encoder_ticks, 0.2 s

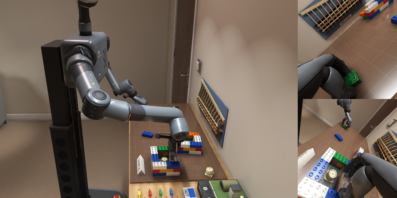R joints 35 64 -51 89 108 -62 -76, 517 -272 104, 0 -1 -100, -1 100 -1, 42, tips 17 17 124, 26 76 125, 6 76 125, -13 40 66. L joints -32 66 -38 121 -25 -36 84, 307 282 30, 0 0 -100, -100 -1 0, 30, tips 17 -23 124, 26 -70 125, 6 -69 125, -13 -40 67. Torso joints 835. Base. Camera 477 -1283 825, -7 91 -40, 100 8 2
2448,2779,1467,3062,3276,1347,1181,42,17,17,124,26,76,125,6,76,125,-13,40,66,1685,2795,1613,3429,1763,1633,2998,30,17,-23,124,26,-70,125,6,-69,125,-13,-40,67,835,0,0,2048

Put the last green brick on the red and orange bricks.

2448,2779,1467,3062,3276,1347,1182,42,17,17,124,27,76,125,6,76,125,-13,40,66,1684,2795,1613,3428,1762,1634,2998,13,18,-30,122,26,-68,124,6,-67,124,-13,-40,64,835,0,0,2048
